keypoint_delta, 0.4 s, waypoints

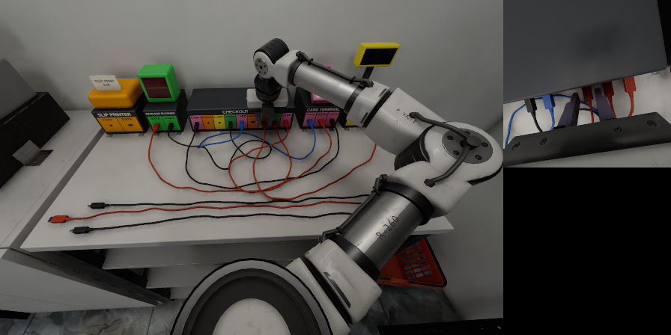R 42 374 532, -1 95 30, 100 0 4, 29. Base. Head 0 49. Camera 428, 0 75 66, 100 0 0

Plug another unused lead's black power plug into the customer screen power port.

R513465465512500508512500491 B500500500 E500499
